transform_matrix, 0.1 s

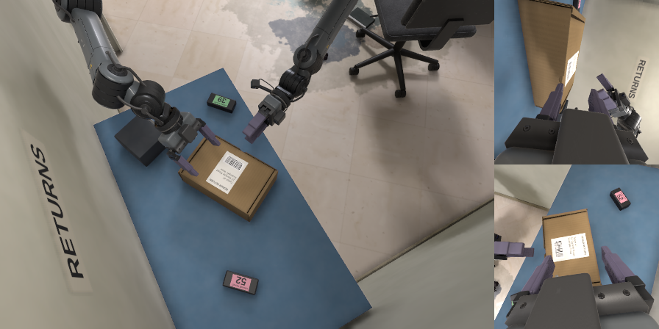R 466 134 191, 11 60 -79, 99 -15 3, 92. L 330 208 122, 94 -29 -17, 17 -3 98, 50. Camera 726 384 988, -33 -16 -93, -39 92 -2
right matrix: 0.100 0.988 0.114 0.466 0.783 -0.149 0.604 0.134 0.614 0.029 -0.789 0.191; gripper: 0.092
left matrix: 0.295 0.172 0.940 0.330 0.955 -0.030 -0.295 0.208 -0.023 0.985 -0.173 0.122; gripper: 0.050

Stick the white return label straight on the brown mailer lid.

right matrix: 0.100 0.989 0.113 0.464 0.787 -0.148 0.599 0.140 0.609 0.029 -0.792 0.183
left matrix: 0.295 0.172 0.940 0.326 0.955 -0.030 -0.294 0.213 -0.023 0.985 -0.173 0.125
